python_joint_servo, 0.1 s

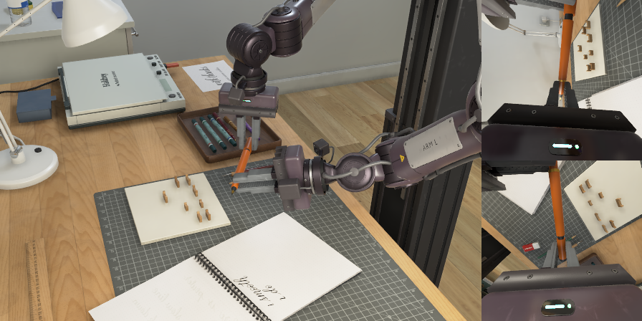R joints -28 17 -35 114 26 -82 132, 239 -108 880, 0 0 -100, 87 -50 0, 15. L joints -1 28 -91 77 60 9 -56, 296 13 872, 84 -49 -23, -20 11 -97, 10. Torso joints 921. Base. Camera 562 778 1432, -28 -80 -53, -95 33 0
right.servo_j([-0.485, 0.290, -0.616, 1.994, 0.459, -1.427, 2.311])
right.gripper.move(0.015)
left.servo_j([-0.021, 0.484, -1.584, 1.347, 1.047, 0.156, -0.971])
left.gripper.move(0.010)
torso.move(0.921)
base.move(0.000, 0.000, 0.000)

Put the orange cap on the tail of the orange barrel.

right.servo_j([-0.471, 0.290, -0.628, 1.989, 0.463, -1.433, 2.317])
right.gripper.move(0.000)
left.servo_j([-0.021, 0.484, -1.584, 1.347, 1.047, 0.156, -0.969])
left.gripper.move(0.000)
